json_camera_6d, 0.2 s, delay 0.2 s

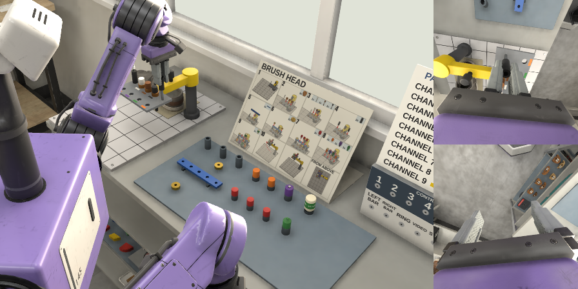R -6 283 726, 0 79 61, 3 -61 79, 94. L -172 -201 1466, 0 79 61, -74 41 -54, 17. Base. Camera 1001, 0 -79 -61
{"right": {"position": [-0.006, 0.283, 0.726], "rotation": [-0.999, -0.021, 0.024, 0.032, -0.610, 0.792], "gripper": 0.094}, "left": {"position": [-0.172, -0.201, 1.466], "rotation": [0.677, 0.450, -0.583, -0.736, 0.411, -0.538], "gripper": 0.017}, "base": [0.000, 0.000, 0.000]}

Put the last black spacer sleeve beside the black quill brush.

{"right": {"position": [-0.006, 0.283, 0.726], "rotation": [-0.999, -0.021, 0.024, 0.032, -0.611, 0.791], "gripper": 0.094}, "left": {"position": [-0.171, -0.192, 1.474], "rotation": [0.677, 0.450, -0.583, -0.736, 0.411, -0.538], "gripper": 0.000}, "base": [0.000, 0.000, 0.000]}
